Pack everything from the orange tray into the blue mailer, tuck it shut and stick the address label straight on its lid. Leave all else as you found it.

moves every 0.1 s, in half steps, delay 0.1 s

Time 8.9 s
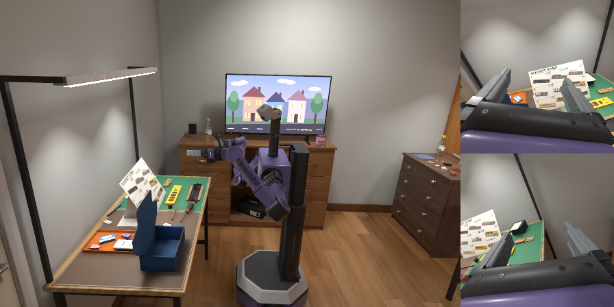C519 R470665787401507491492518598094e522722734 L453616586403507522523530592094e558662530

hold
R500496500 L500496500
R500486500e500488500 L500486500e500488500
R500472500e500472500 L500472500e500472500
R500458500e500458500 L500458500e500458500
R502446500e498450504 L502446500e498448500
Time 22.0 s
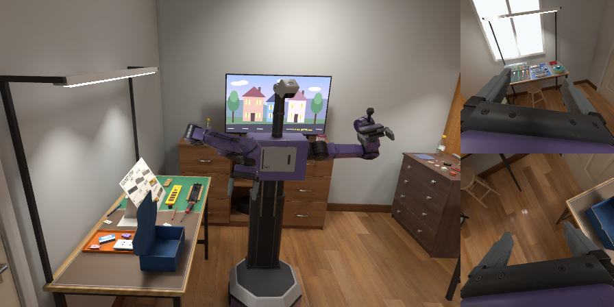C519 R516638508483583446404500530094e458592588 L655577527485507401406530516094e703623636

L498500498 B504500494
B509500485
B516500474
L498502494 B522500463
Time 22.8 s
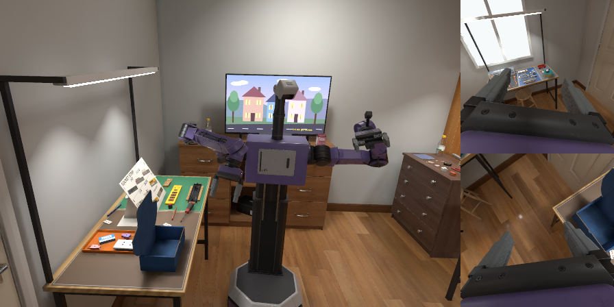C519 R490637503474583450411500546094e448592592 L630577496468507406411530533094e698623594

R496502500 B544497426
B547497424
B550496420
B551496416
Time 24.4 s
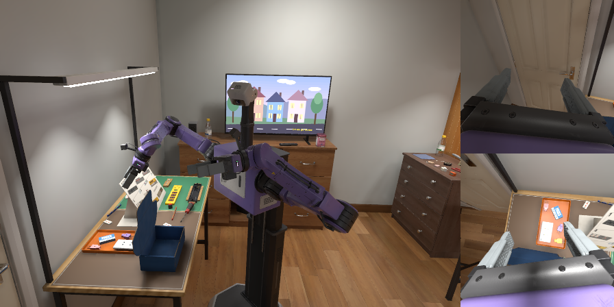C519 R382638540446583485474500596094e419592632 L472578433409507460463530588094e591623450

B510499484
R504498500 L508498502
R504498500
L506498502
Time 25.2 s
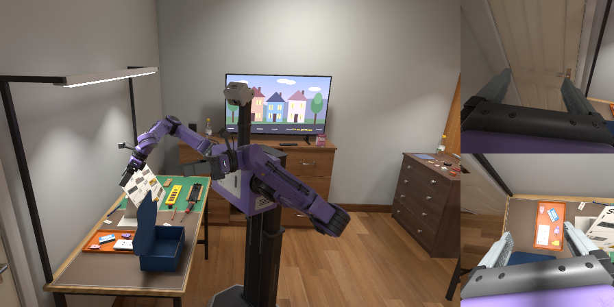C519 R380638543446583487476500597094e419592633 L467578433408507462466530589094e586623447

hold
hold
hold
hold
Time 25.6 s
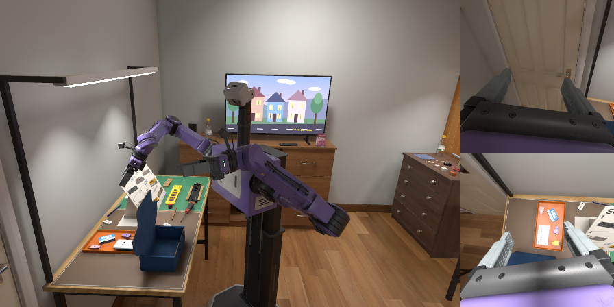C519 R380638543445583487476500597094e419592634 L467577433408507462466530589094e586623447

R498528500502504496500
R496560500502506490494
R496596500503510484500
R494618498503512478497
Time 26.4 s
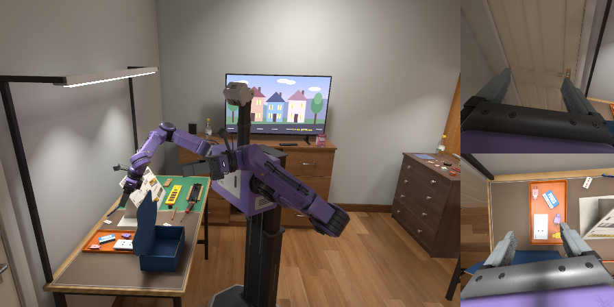C519 R378670542462592496489500599081e412602626 L467577433408507462466530589094e586623447

R496634498503514476500
R494634498501514476500
R496630498499514476500
R496624498499514478500
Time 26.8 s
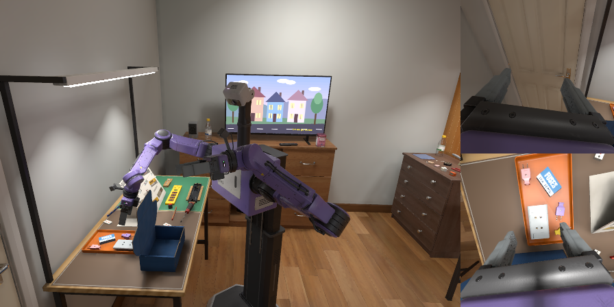C519 R377694542476597500498500600081e409613619 L467578433408507462466530589094e586623447

R496602498499512482500
R498578498499510486500
R498544498
hold
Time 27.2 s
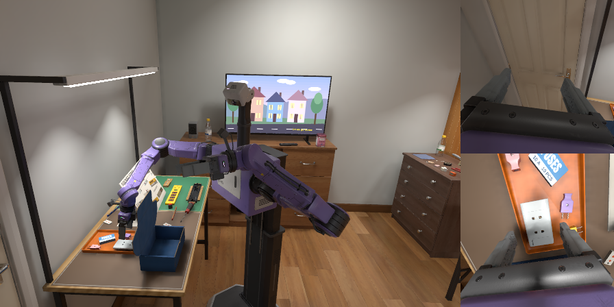C519 R377709542486599501504500600081e407621615 L467578433408507462466530589094e586623447

hold
hold
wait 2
R498528504
R498554506
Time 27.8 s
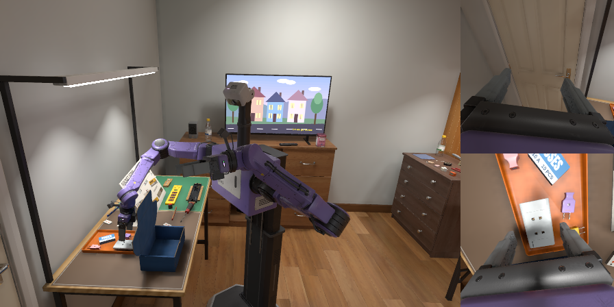C519 R377710542486599501505500600081e407622615 L467577433408507462466530589094e586623447

R498570506
R496566504500498500500
R498558502
R500548502
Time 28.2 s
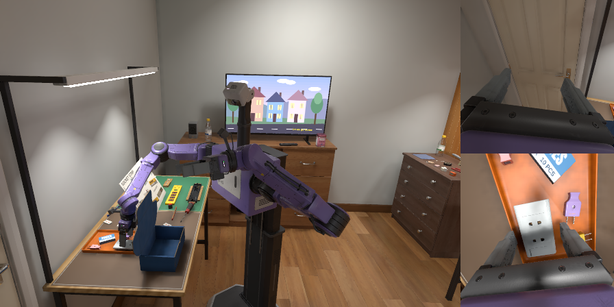C519 R376721543486599501504500600081e407628612 L467577433408507462466530589094e586623447

R502530500
R500514500
R500504500
R500500500500500500460
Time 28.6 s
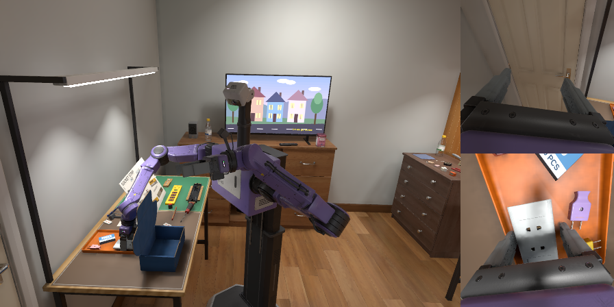C519 R376727543486599501504500600081e407630611 L467577433408507462466530589094e586623447

R500500500500500500460
R500498500500500500460
R500498500500500500490
R500496500500500500490
R500484500500500500490
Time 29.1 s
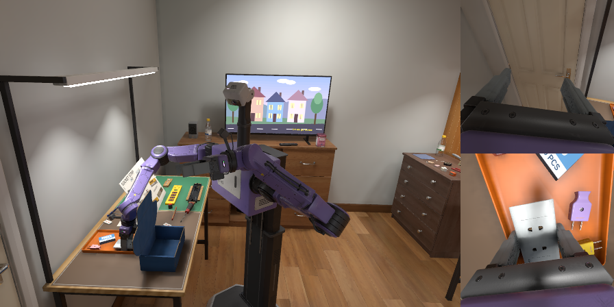C519 R376727543486599501504500600066e407630611 L467577433408507462466530589094e586623447

R500466500
R504452500
R510446502
R514450501
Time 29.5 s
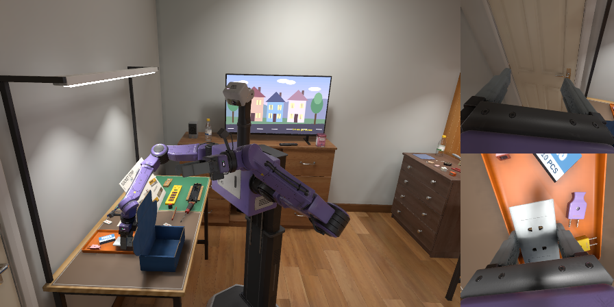C519 R377721543486599501504500600066e407626613 L467577433408507462466530589094e586623447

R514460499
R510476500
hold
hold
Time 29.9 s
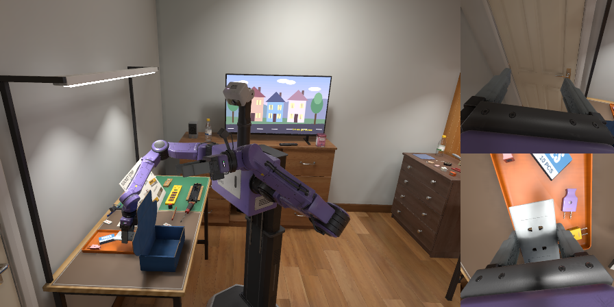C519 R379714542486599501504500600066e407623615 L467577433408507462466530589094e586623447

hold
R497482478500498500500
R496462454500494500500
R495438426500490500500
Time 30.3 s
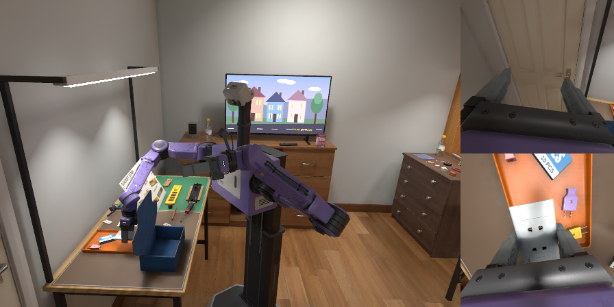C519 R378712540486599501502500600066e407622612 L467577433408507462466530589094e586623447

R494424408500486500500
R495416398498484500500
R499412394498482500500
R505412394498480500500
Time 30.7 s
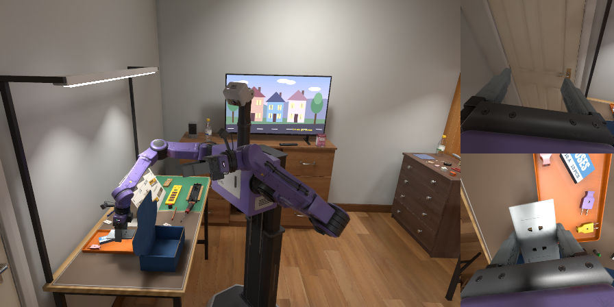C519 R378698522486599499493500600066e409617599 L467578433408507462466530589094e586623447

R511412395500478500500
R519412397500476502500
R529414399500474502500
R541414400498472502500
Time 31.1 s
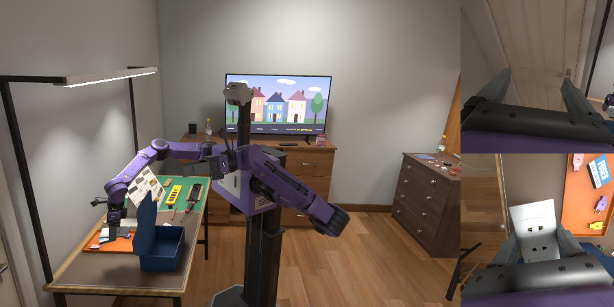C519 R381682504486599497479500598066e414612584 L467578433408507462466530589094e586623447

R554416407498468500500
R570424419500464500500
R585432432500458500500
R598450453500456500500
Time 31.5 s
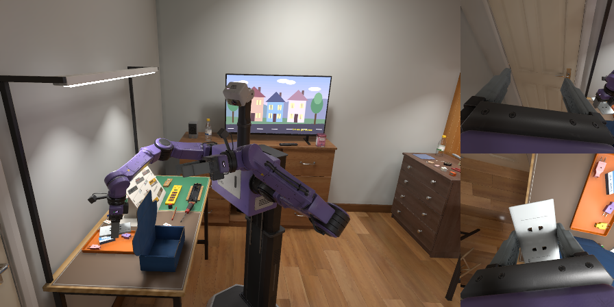C519 R392668489487599494458500591066e421607573 L467578433408507462466530589094e586623447

R605464475500454500500
R606486505500454500500
R603506529500454498500
R597526554500454498500
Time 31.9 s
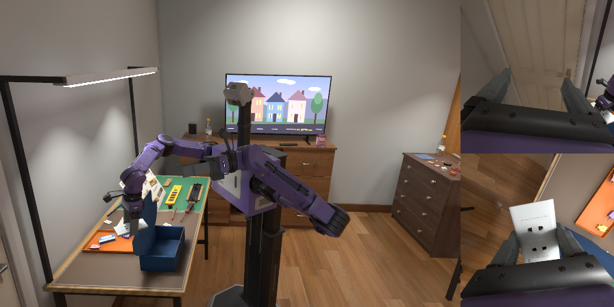C519 R408664486488599491437499578066e422603574 L467578432408507462466530589094e586623447

R589544574500456498500
R576558591500458498500
R561568601500462498500
R541574608502466498500
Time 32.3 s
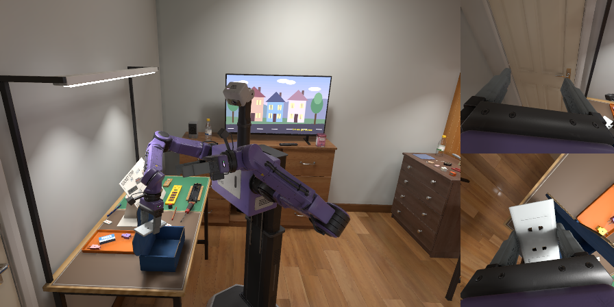C519 R425673501492599488417500555066e414603589 L467578433408507462466530589094e586623447

R525580611502470498500
R511582612502472498500
R499582610500474500500
R493580606500476500500
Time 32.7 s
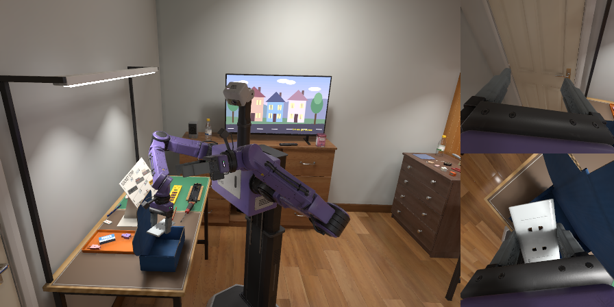C519 R428688521494599487408500540066e410608605 L467578433408507462466530589094e586623447

R491576601500478500500
R490564585502482500500
R491546562502486500500
R496526536
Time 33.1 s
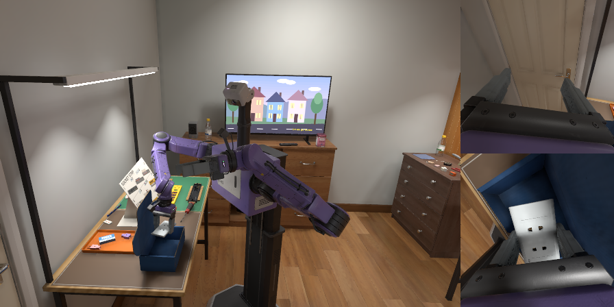C519 R426699536496599486404500528066e409613619 L467577433408507462466530589094e586623447

R499512516
hold
hold
hold
R500520496
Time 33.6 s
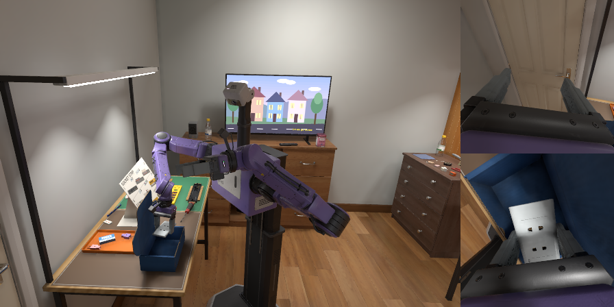C519 R426701538496599487404500527066e409613620 L467578433408507462466530589094e586623447

R500544494500502500500
R500566494
R500576496
R500578498
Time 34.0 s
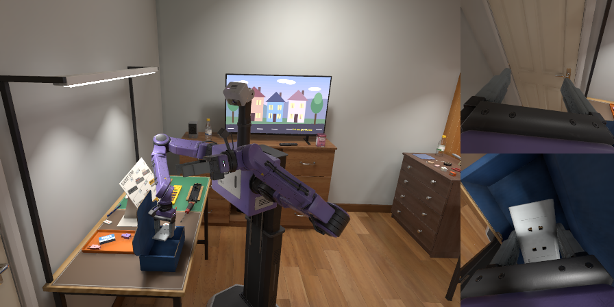C519 R426709537496599487404500528066e408618616 L467577433408507462466530589094e586623447

R500576500e495544484
R500562500e497540488
R500548502
R502536500
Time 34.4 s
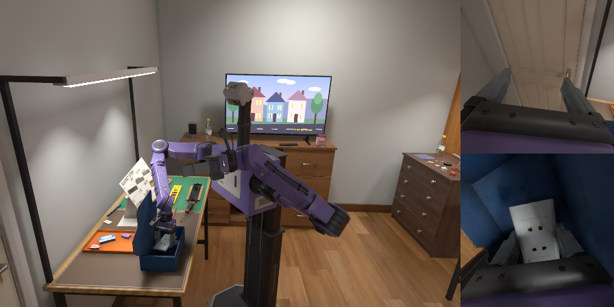C519 R426722537496599487404500528066e407625613 L467578433408507462466530589094e586623447

R500528500500500500513
R500518500
hold
hold
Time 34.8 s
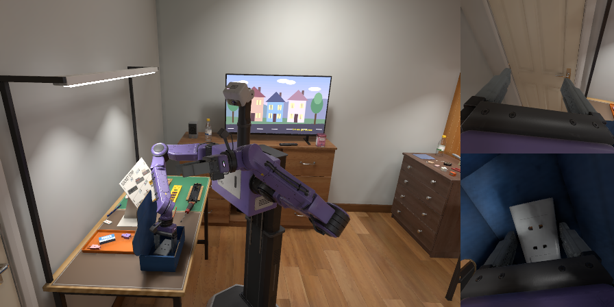C519 R426727537496599487404500528079e407627612 L467577433408507462466530589094e586623447

hold
hold
R500472500
R500444500
R500408500
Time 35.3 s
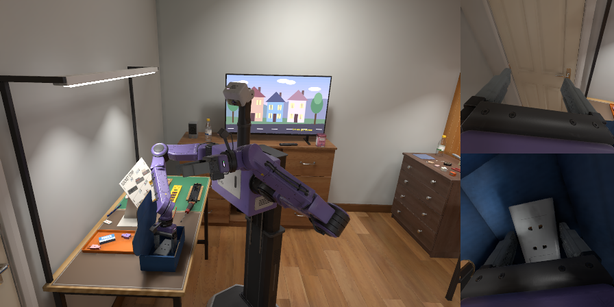C519 R426726537496599487404500528079e407626612 L467578433408507462466530589094e586623447

R502390502500502500500
R506376502498504500500
R510372504498508500497
R514370507496512502500
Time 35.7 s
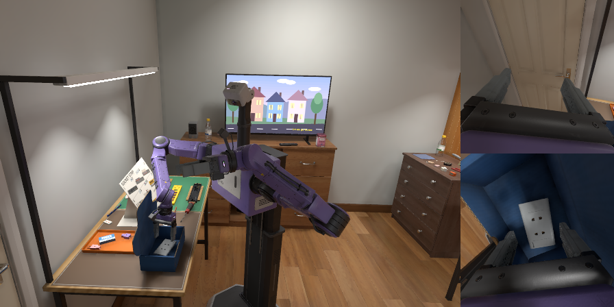C519 R426705537496599486404500529079e408614620 L467577433408507462466530589094e586623447

R517370511494516502500
R515370513492518502500
R511370516492520502497
R501370516492524504500
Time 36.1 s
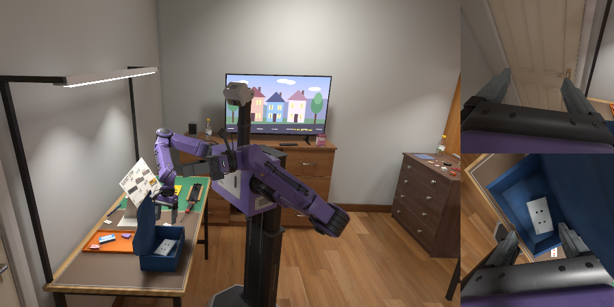C519 R428681539493598482408500538073e412605629 L467577433408507462466530589094e586623447

R491370518490526504500
R475372521490528506500
R459378526488530507495
R435394531488534509500
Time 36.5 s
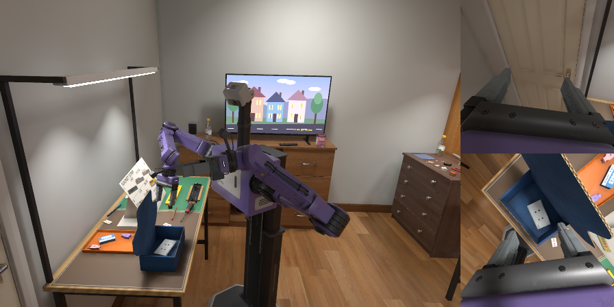C519 R427661542487597478414500550073e416600636 L467578433408507462466530589094e586623447

R411412532488538509497
R389446533488538511500
R377480534488536511500
R373518530490530510500
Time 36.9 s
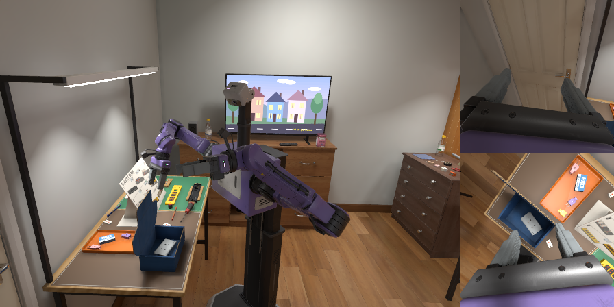C519 R411645548476594474428500570065e421601647 L467577433408507462466530589094e586623447

R377542528492526510500
R383564521494522508500
R391578519496518508497
R399590515498514506497
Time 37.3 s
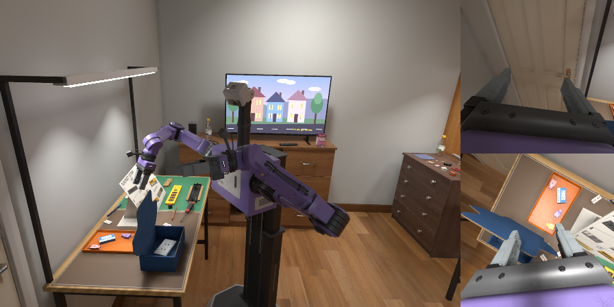C519 R389652553467591474440501580065e421606649 L467577433408507462466530589094e586623447

R407598514498512506500
R414604510498510506500
R420610510498508504500e481538483
R424614507498506504500
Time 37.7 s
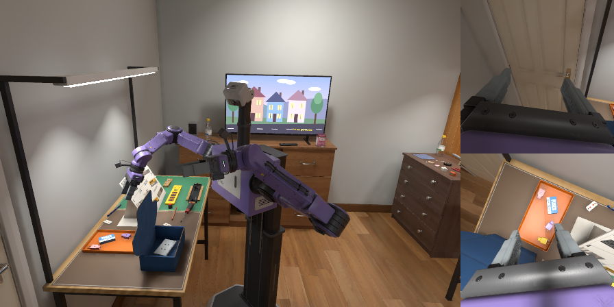C519 R373669555463590476446500584062e418612647 L467577433408507462466530589094e586623447

R430616505498506504500
R434618503
R438618503498504502500
R442618503
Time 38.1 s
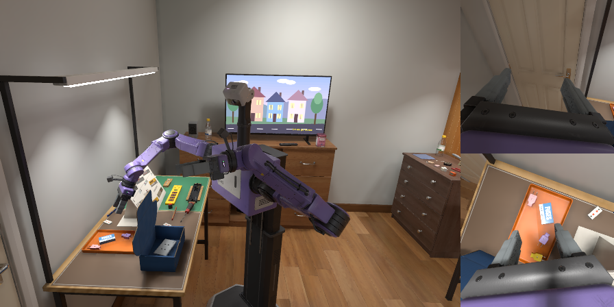C519 R360689555461589477449500586062e414618642 L467577433408507462466530589094e586623447

R446612500498502502500
R456592500
R468570501
R482540501
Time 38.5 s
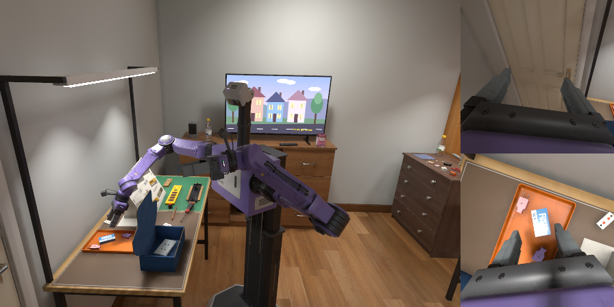C519 R351707556460589477450500587062e411623635 L467578433408507462466530589094e586623447

hold
hold
hold
hold
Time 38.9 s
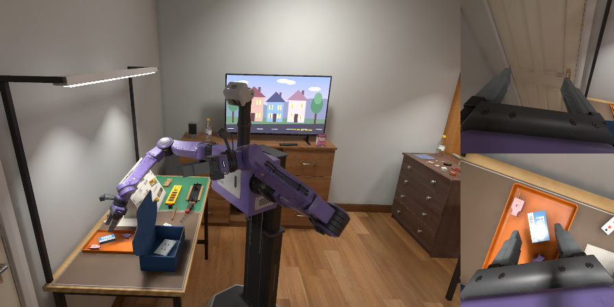C519 R350710556459588476450500587062e410624634 L467577433408507462466530589094e586623447

R488524493
R477546487
R473560483
R475560485
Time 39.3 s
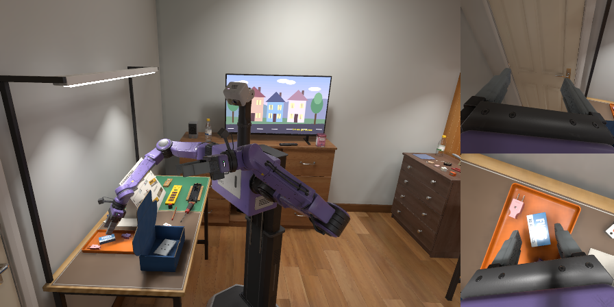C519 R347716554460588476450500587062e409627629 L467577433408507462466530589094e586623447

R484554493
R494546498
R498528500
R500514500
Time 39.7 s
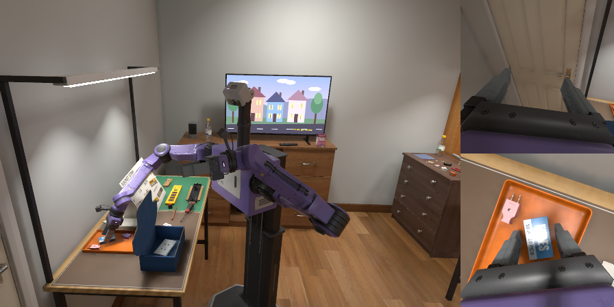C519 R345725553460588476450500586062e408632624 L467577433408507462466530589094e586623447

hold
R502500500500502500497
hold
R500500502500500500497
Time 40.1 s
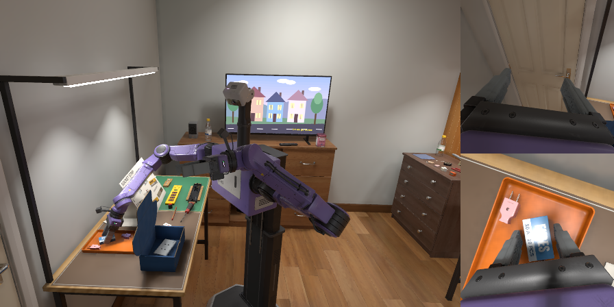C519 R345725553459588477450500587059e408632624 L467577433408507462466530589094e586623447

R500500502
R500500502500500500497
hold
R500500500500500500497
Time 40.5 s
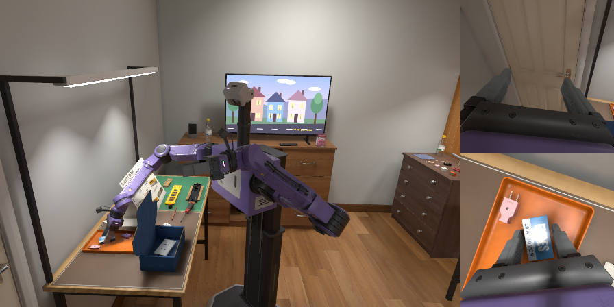C519 R345725553459588476450500587054e408632624 L467577433408507462466530589094e586623447

hold
R500500500500500500497
hold
R500500500500500500497
